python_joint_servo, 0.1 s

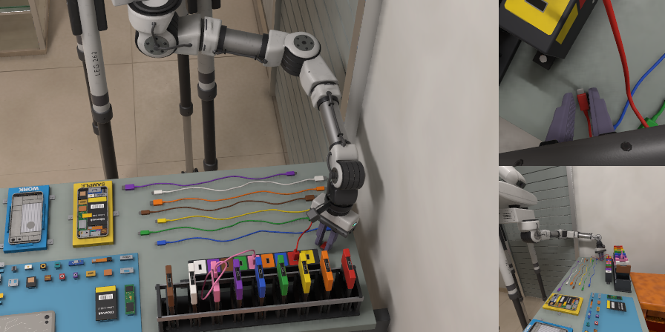R joints -74 83 98 80 -97 -72 -128, 759 273 21, 13 -22 -97, -84 -55 1, 19. Torso joints 665. Base. Camera 1721 -283 1624, -60 22 -77, 31 95 3
arm.servo_j([-1.286, 1.452, 1.712, 1.401, -1.686, -1.259, -2.231])
arm.gripper.move(0.019)
torso.move(0.665)
base.move(0.000, 0.000, 0.000)

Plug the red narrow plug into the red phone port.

arm.servo_j([-1.285, 1.452, 1.720, 1.400, -1.687, -1.250, -2.231])
